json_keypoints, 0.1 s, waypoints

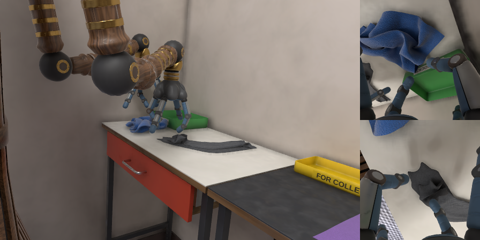R 525 42 859, 0 -1 -100, 57 -82 1, 71, tips 0 -45 179, 143 0 160, 0 45 179, -143 0 160. L 597 304 906, 17 -17 -97, -18 96 -20, 47, tips 0 33 179, 146 0 158, 0 -33 179, -145 0 159. Base. Camera -59 -829 1096, 58 79 -19, 81 -58 8
{"right": {"points": [524.9, 42.3, 979.1, 499.5, 78.7, 858.8, 551.2, 4.4, 859.4], "thumb": [0.0, -44.9, 178.6], "index": [143.0, 0.0, 160.3], "middle": [-0.3, 45.2, 178.8], "ring": [-143.0, 0.0, 160.2]}, "left": {"points": [576.3, 324.6, 1022.5, 591.1, 336.3, 899.4, 602.9, 272.2, 912.7], "thumb": [0.0, 32.9, 178.8], "index": [145.9, 0.0, 157.5], "middle": [0.0, -33.2, 178.7], "ring": [-144.9, 0.0, 158.7]}, "base": [0.0, 0.0, 0.000]}

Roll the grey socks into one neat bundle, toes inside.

{"right": {"points": [537.3, 35.6, 952.0, 520.7, 66.9, 830.5, 558.2, -4.4, 833.7], "thumb": [0.0, -40.9, 178.6], "index": [147.0, 0.0, 156.3], "middle": [-0.3, 40.2, 178.8], "ring": [-147.1, 0.0, 156.2]}, "left": {"points": [576.1, 324.3, 1022.5, 591.0, 335.9, 899.5, 602.7, 272.0, 912.7], "thumb": [0.0, 33.9, 178.7], "index": [146.8, 0.0, 156.2], "middle": [0.2, -32.9, 178.5], "ring": [-145.6, 0.0, 156.9]}, "base": [0.1, -0.3, 0.000]}
